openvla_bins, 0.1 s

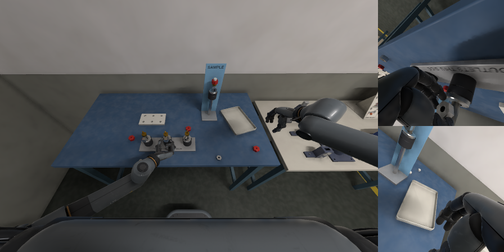R 400 -4 605, -1 62 79, 0 -79 62, 43, tips 16 17 123, 26 77 124, 6 76 124, -13 40 67. L -128 84 703, 1 -79 61, -76 -40 -51, 28, tips 19 -26 123, 26 -73 125, 6 -67 123, -14 -43 57. Base. Head 0 52. Camera 697, 0 -62 -79

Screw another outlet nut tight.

128 128 128 128 128 128 114 128 128 128 128 128 128 128 128 128 128 128 128 128 131 126 128 128 128 110 128 128 129 128 129 128 128 128 128 128 128 128 128 128 128 128 128
